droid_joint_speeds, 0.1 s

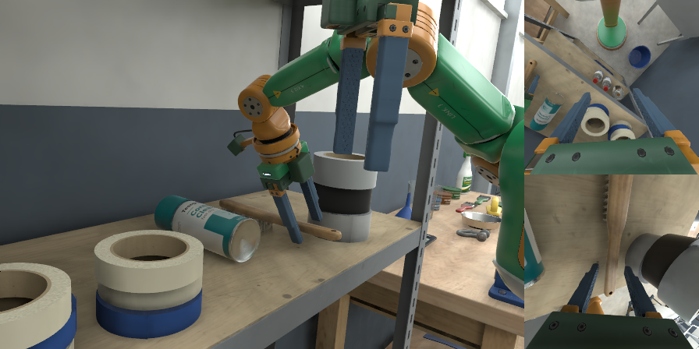R joints 127 -15 134 88 18 73 10, 298 -334 38, -41 -26 -87, -64 -60 48, 48. L joints 144 -15 -118 38 -26 109 -129, 329 -33 204, 0 0 -100, 0 100 0, 80. Torso joints 930. Camera 453 325 245, -11 -98 -19, -99 10 7

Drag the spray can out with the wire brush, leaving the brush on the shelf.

[0.00, 0.00, 0.00, 0.00, 0.00, 0.00, 0.00, 0.40, 0.00, 0.00, 0.00, -0.01, 0.00, 0.00, 0.00, 0.00, 0.000]
